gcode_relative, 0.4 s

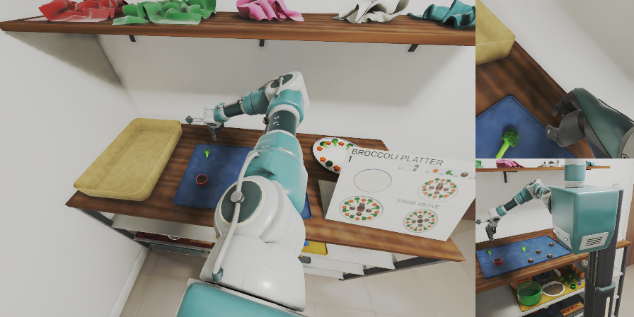R 351 -695 82, -1 -1 -100, 31 -95 0, 12, tips 15 28 124, 15 66 125, 6 44 74, -10 40 66, -21 39 60. Base. Head -76 48. Camera 70 -84 641, 16 -65 -75, -97 -24 0

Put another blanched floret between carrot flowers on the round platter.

G91 G1 X6.3 Y14.2 Z0.3 A0.1 B0.0 C-14.8 S11.6
M100 (base) 0.0 -0.3 0.0
